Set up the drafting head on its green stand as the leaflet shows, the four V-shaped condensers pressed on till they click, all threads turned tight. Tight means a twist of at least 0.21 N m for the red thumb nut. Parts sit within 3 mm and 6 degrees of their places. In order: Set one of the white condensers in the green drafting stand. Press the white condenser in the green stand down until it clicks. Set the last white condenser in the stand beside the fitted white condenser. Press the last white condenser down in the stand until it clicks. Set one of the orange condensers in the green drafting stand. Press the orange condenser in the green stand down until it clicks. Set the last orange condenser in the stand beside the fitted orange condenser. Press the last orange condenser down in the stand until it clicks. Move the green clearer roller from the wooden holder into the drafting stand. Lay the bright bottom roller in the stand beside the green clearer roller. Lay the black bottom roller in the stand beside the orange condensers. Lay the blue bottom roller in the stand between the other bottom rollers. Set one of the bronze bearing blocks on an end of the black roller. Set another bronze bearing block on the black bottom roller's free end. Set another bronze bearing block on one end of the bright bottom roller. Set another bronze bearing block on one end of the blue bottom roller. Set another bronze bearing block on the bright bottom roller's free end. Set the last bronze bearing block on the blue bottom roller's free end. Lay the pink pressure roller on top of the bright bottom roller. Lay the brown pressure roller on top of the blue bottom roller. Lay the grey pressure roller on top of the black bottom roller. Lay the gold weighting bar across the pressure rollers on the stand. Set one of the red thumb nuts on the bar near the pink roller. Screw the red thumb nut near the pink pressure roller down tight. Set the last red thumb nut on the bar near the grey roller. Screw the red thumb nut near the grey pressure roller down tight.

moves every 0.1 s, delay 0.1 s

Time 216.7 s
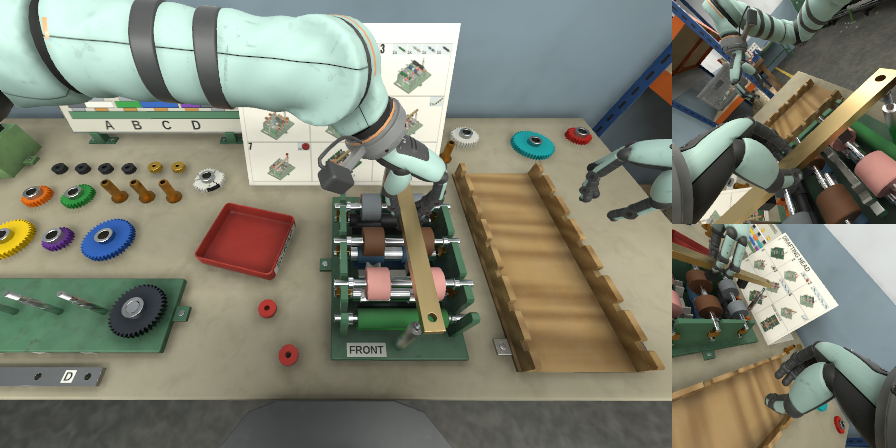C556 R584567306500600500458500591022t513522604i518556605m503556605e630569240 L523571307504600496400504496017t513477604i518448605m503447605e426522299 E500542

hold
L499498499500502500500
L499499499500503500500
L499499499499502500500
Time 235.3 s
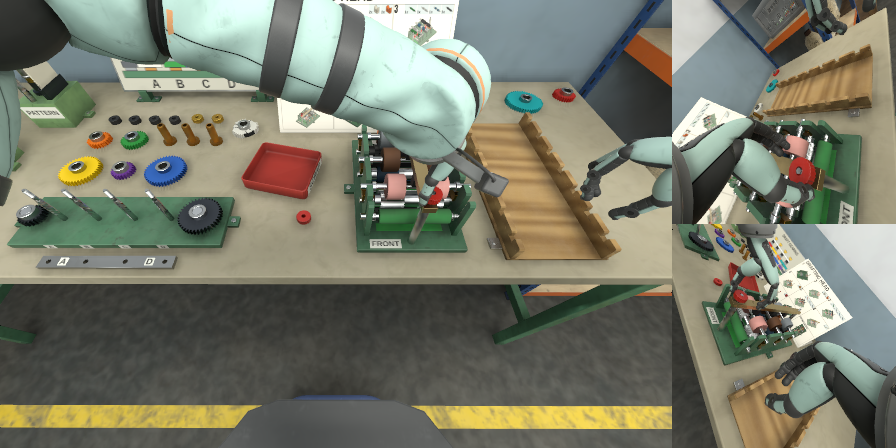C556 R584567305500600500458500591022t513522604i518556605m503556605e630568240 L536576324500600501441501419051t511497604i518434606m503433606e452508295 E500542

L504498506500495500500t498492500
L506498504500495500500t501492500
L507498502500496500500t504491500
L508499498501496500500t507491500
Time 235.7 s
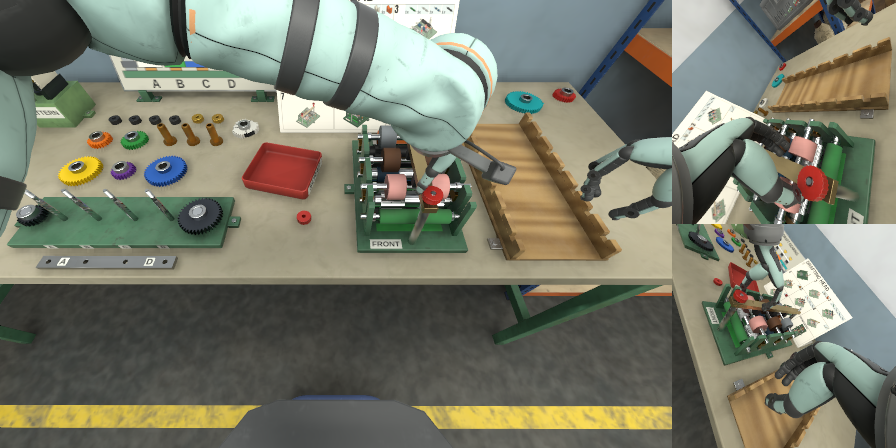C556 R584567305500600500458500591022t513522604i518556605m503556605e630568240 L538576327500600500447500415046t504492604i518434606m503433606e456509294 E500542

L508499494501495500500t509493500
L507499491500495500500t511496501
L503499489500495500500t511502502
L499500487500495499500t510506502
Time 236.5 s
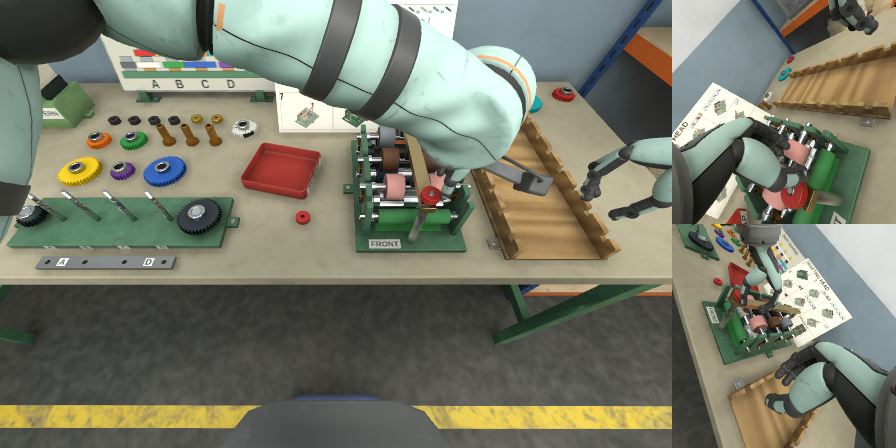C556 R584567305500600500458500591022t513522604i518556605m503556605e629568240 L539577322500600500459500409036t521482605i518434606m503433606e459504291 E500542

L487499501501496500500t494510500
L488499504500496500500t492506500
L490499507500496500500t491502500
L493499509500496501500t490497500
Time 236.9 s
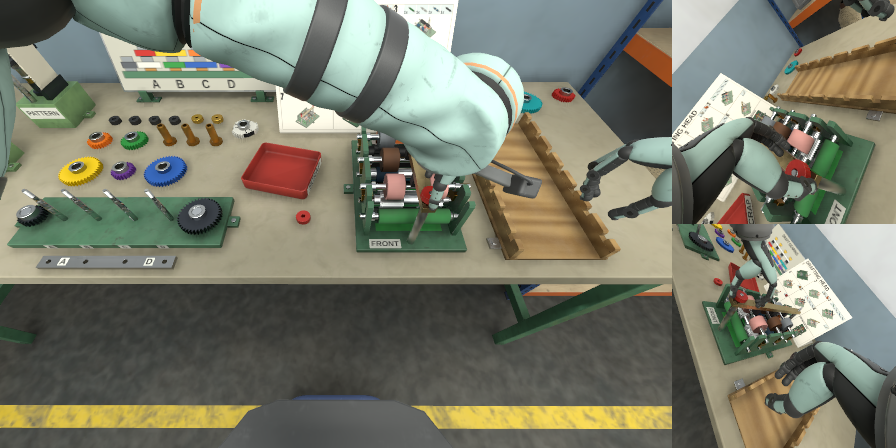C556 R584567306500600500458500591022t513522604i518556605m503556605e630568240 L535577322501600500465501406051t519497604i518434606m503433606e457503291 E500542

L496498509500496501500t491493500
L500498509500495500500t493489500
L503499508500495500500t497488500
L505499506501496500500t501487500
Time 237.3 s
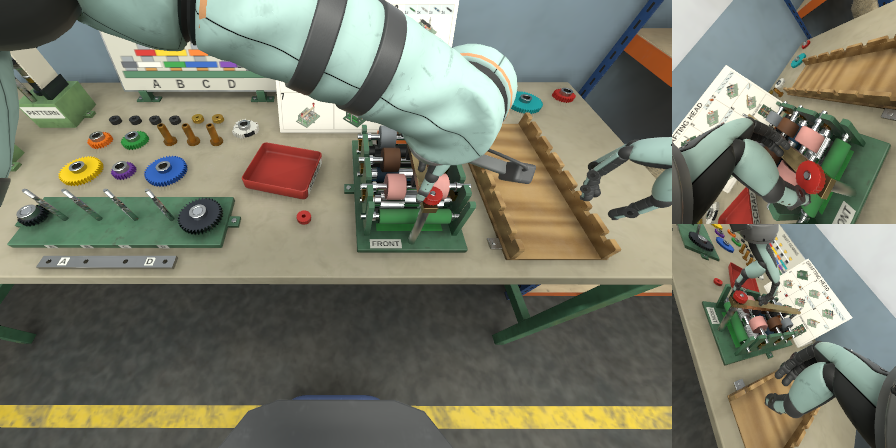C556 R584567306500600500458500591022t513522604i518556605m503556605e630568240 L535577326500600500472500404050t506496604i518434606m503433606e460504291 E500542

L507498502501496500500t505488500
L509499498500495500500t507490500
L508499495500495499500t509494500
L506499492501495499500t510500501
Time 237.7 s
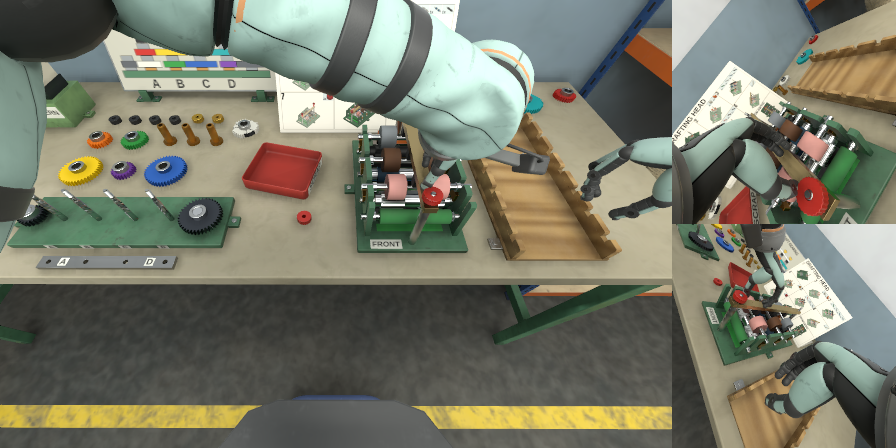C556 R584567305500600500458501591022t513522604i518556605m503556605e630568240 L538577327500600500478500402034t505480603i518434606m503433606e464505289 E500542

L503499489500495500500t510504501
L500499487500496500500t508508502
L496500488500496500500t505512502
L492500489500495500500t501514502
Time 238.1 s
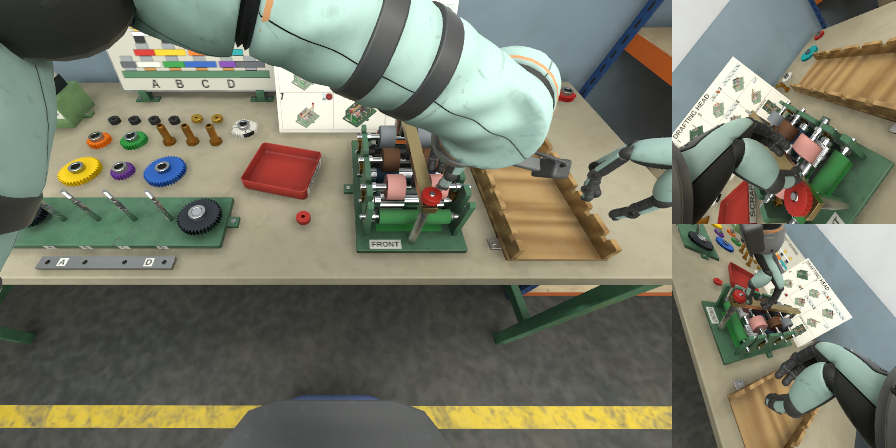C556 R584567305500600500458500591022t513522604i518556605m503556605e629568240 L539576324500600500485500401030t518476603i518434606m503433606e466503287 E500542

L489500492501495500500t497516501
L487499495501496500500t494514501
L490499497500498500500t492511500
Lt491505500
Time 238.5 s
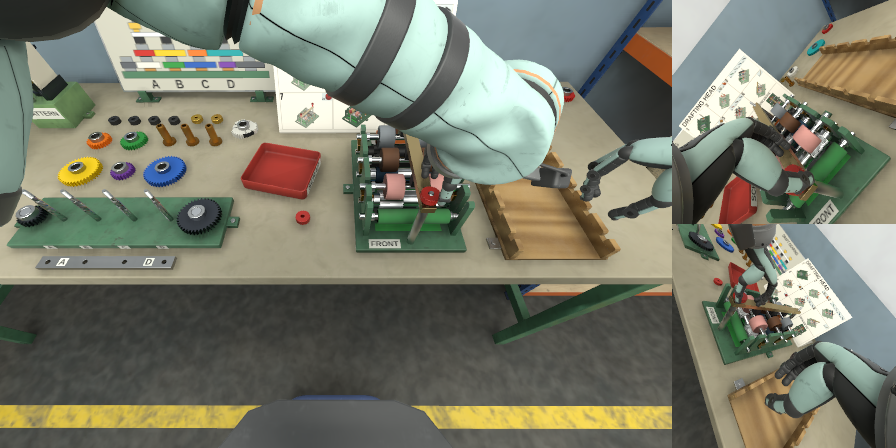C556 R584567305500600500458500591022t513522604i518556605m503556605e629568240 L535577322500600501492501400046t521492605i518434606m503433606e465500286 E500542

Lt490500499
Lt492497500
Lt494495500
Lt497494500
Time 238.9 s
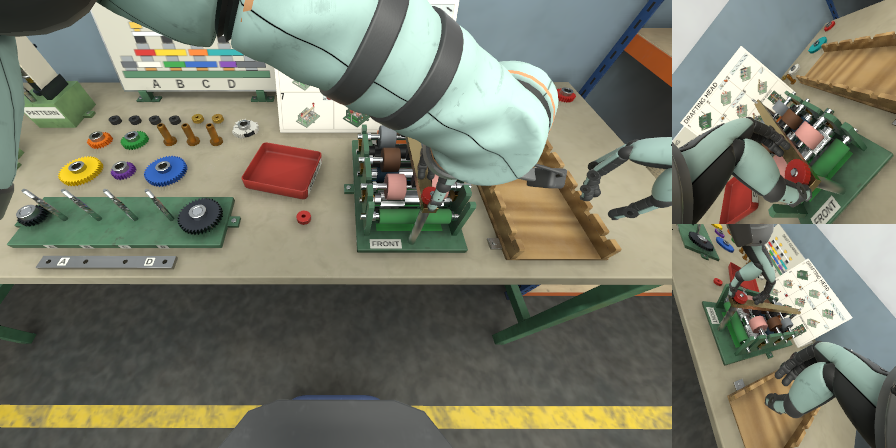C556 R584567305500600500458500591022t513522604i518556605m503556605e630568240 L535577322500600500491500400049t511495604i518434606m503433606e466500286 E500542

Lt499492500e499506505
Lt500492500e495513511
L497498501t500491500e493514512
L494499503t501490500e492510509
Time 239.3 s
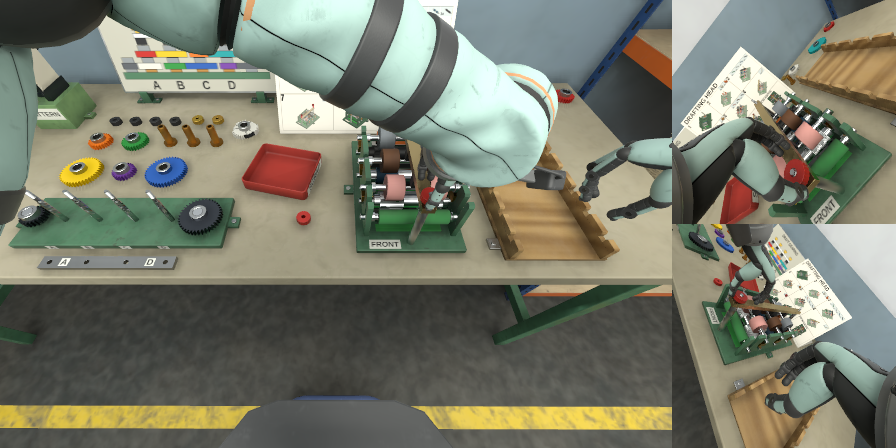C556 R584567306500600500458500591022t513522604i518556605m503556605e629569241 L535577322500600500491500400047t510493604i518434606m503433606e463504290 E500542

L491499505t501489499e493504505
L492499507t502488499
L495499509t502488499
L499499511t504488499
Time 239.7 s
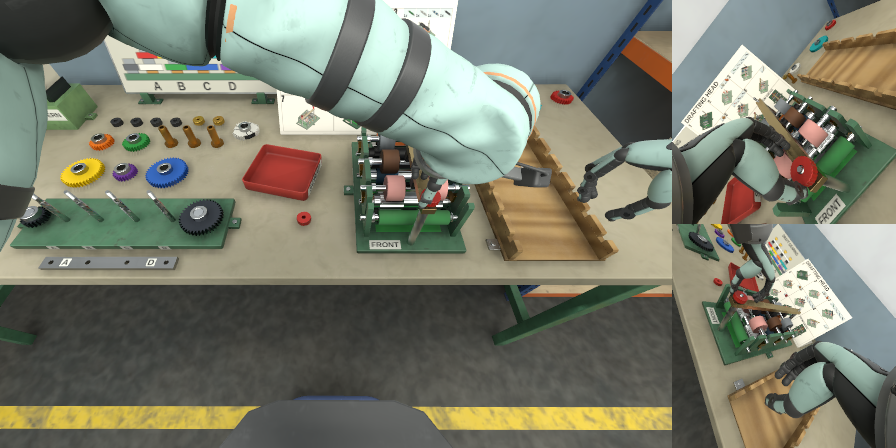C556 R584567306500600500458500591022t513522604i518556605m503556605e630569241 L532578324500600500491500400045t509491604i518434606m503433606e461506292 E500542

L502498510t505489499
L505498507t506491500
L508498504t507495500
L509498501t507499501
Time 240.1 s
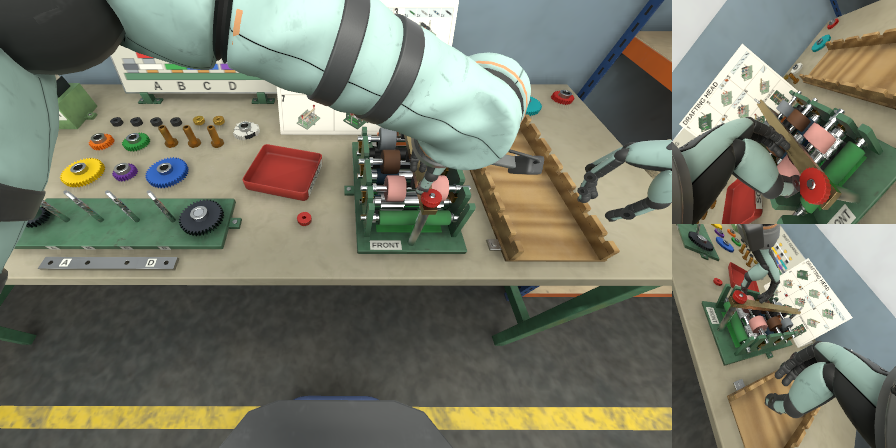C556 R584568306500600500458501591022t513522604i518556605m503556605e630569240 L534578328500600500491500400034t510480603i518434606m503433606e462508292 E500542

L509499497t506502501
L508499494t504505501
L506499492t502507501
L503499490t501510501
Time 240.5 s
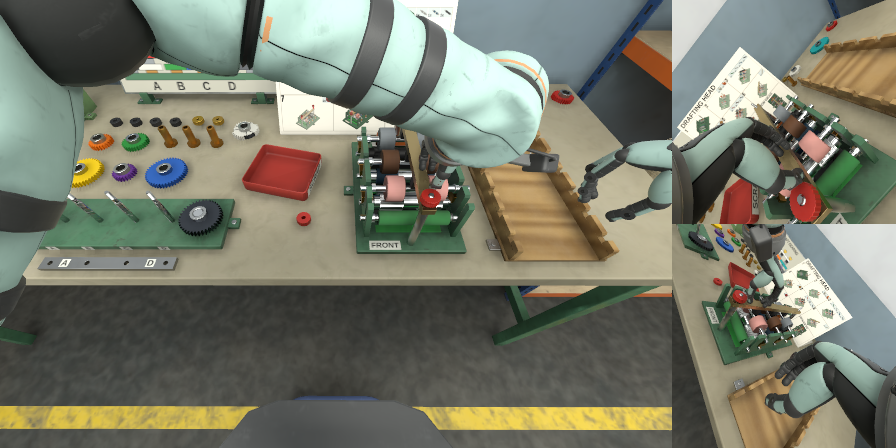C556 R584568306500600500458500591022t513522604i518556605m503556605e629569240 L537578327500600500491500400032t516478604i518434606m503433606e465508291 E500542

L500499488t499511501
L496499488t497513501
L492499489t494514501
L489499493t492513500
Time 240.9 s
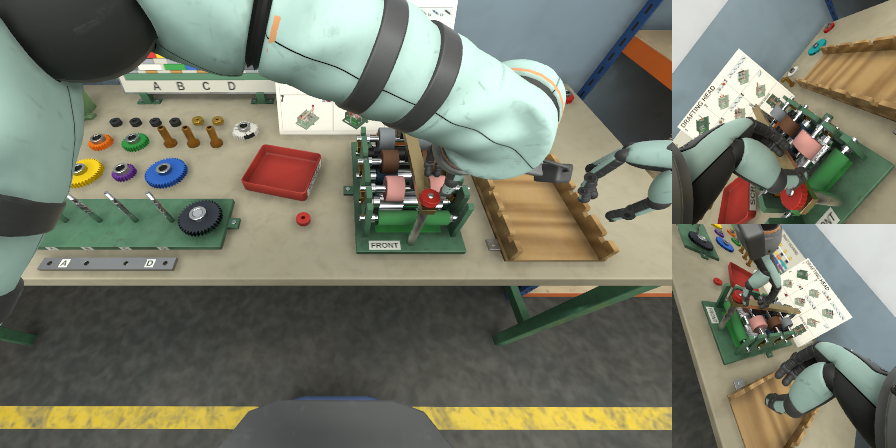C556 R584568306500600500458500591022t513522604i518556605m503556605e629569240 L537578323500600500492500400037t520483604i518434606m503433606e465506290 E500542

L488499496t490510500
L488499500t489505499
L489499504t491500499
L492499506t494496499
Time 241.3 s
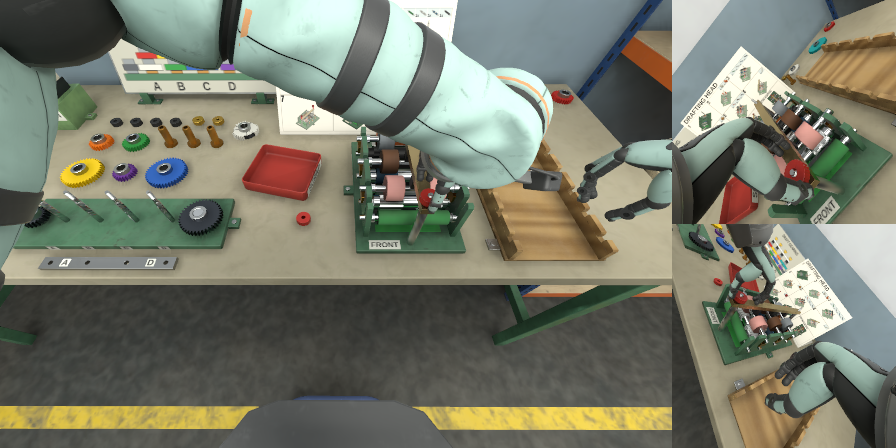C556 R584567306500600500458500591022t513522604i518556605m503556605e629569241 L534578323500600501492501400050t511496604i518434606m503433606e462505291 E500542

L495499507t497494500
L498498508t500493500
L501498508t502494501
L504498507t504493501
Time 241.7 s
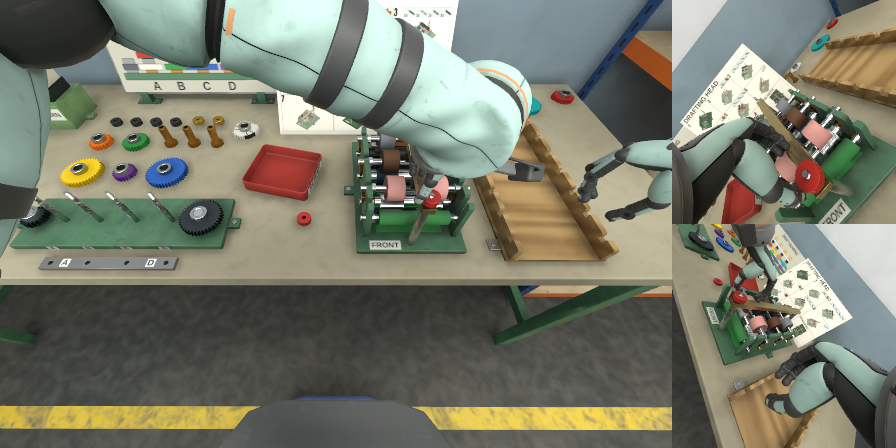C556 R584567306500600500458500591022t513522604i518556605m503556605e629569240 L532578326500600500491500400047t506493604i518434606m503433606e461507292 E500542

L506498505t506492501
L509499502t508492501
L511499498t510494500
L510499494t511498500
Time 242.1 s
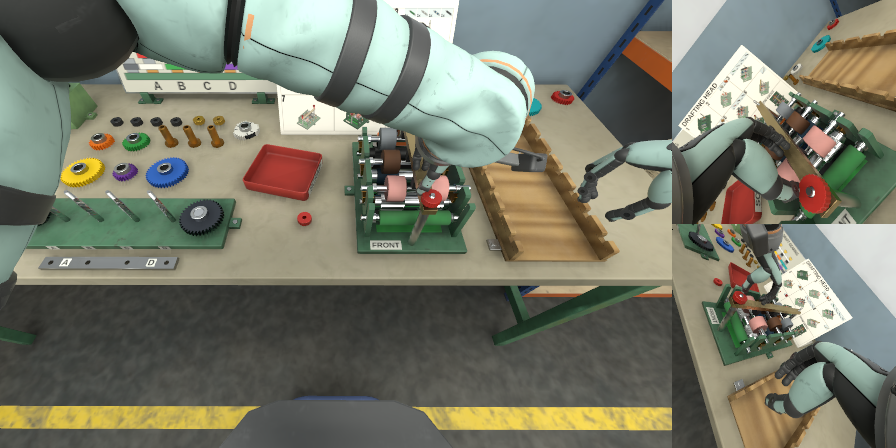C556 R584567306500600500458501591022t513522604i518556605m503556605e630569240 L535578328500600500491500400037t506483604i518434606m503433606e464508292 E500542

L511499493t510503500
L514499495t508507501
L513499494t505509501
L506499487t499506501
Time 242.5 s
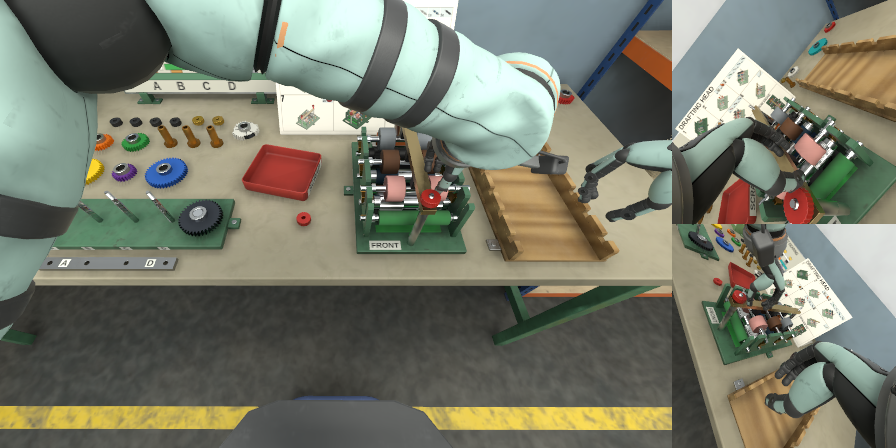C556 R584567306500600500458500591022t513522604i518556605m503556605e629569240 L541578327500600500491500400038t517484604i518434606m503433606e468510291 E500542

L498499480t496503500
L489499480t495501500
L484498484
L483497490
